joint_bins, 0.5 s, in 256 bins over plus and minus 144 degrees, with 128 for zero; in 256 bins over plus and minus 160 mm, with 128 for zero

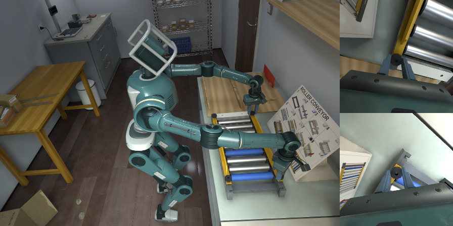R joints 96 39 -113 42 -73 81 45, 600 -428 89, 0 0 -100, -70 -72 0, 29. L joints 89 1 -92 42 -90 88 -44, 599 29 89, 0 0 -100, -100 -8 0, 29. Torso joints 342. Base. Camera 224 -1063 972, -9 79 -61, 99 2 -12

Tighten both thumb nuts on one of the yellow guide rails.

130 127 123 128 132 127 181 46 128 128 128 128 128 128 75 46 128 128 128 128
